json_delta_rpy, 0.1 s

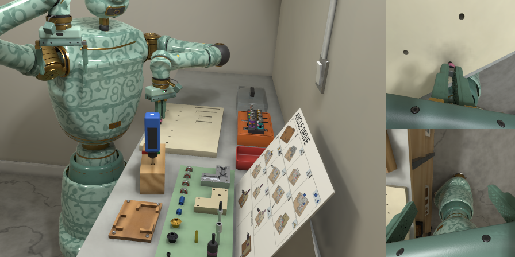R 378 -316 312, 1 0 -100, -53 -84 0, 110. L 361 75 59, 0 0 -100, -12 -99 0, 8. Base. Camera 1426 -858 631, -63 66 -40, 71 70 4

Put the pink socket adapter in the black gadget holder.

{"left": {"position": {"x": -0.1, "y": 0.3, "z": 4.8}, "grip": 0.00}}
